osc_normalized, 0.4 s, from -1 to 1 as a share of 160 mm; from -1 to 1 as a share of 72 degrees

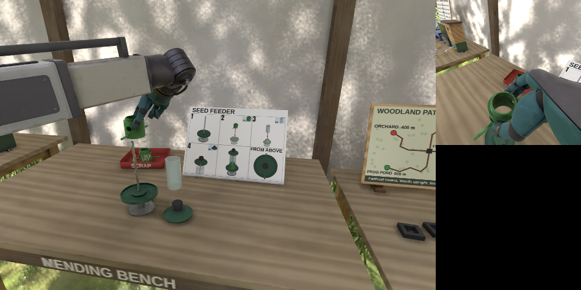R 483 -387 305, -2 57 -82, 100 0 -2, 51, tips 15 12 122, 25 78 123, 7 78 123, -8 28 65, -16 31 57. Base. Camera -261 -473 507, 91 -20 -36, -21 -98 -1

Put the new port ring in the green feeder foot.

[0.051, 0.085, 0.000, 0.000, -0.003, 0.056, 0.23, 0.000, 0.000, 0.000, 0.000, 0.000, 0.000, 0.000, 0.000, 0.000, 0.000, 0.000, 0.000, 0.000, 0.000, 0.000, 0.000, 0.000, 0.000]
